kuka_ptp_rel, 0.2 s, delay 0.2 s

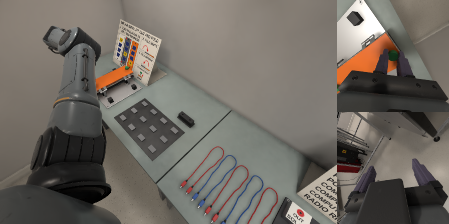R joints -55 56 -92 135 -72 -93 13, -416 -257 949, -78 -20 -59, 15 86 -49, 94. L joints -43 103 -106 48 73 27 -152, -36 853 876, 1 0 -100, -94 35 -1, 24. Torso joints 335. Base. Head 72 52. Camera 184 72 1462, 20 59 -78, 95 -32 0

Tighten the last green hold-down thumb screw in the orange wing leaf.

R: PTP_REL {A1 -0.02, A2 -0.02, A3 0.02, A4 -0.01, A5 0.04, A6 -0.01, A7 -0.06}
L: PTP_REL {A1 0.10, A2 0.01, A3 -0.04, A4 -0.05, A5 -0.03, A6 0.07, A7 0.03}
L: GRIP(39.4)
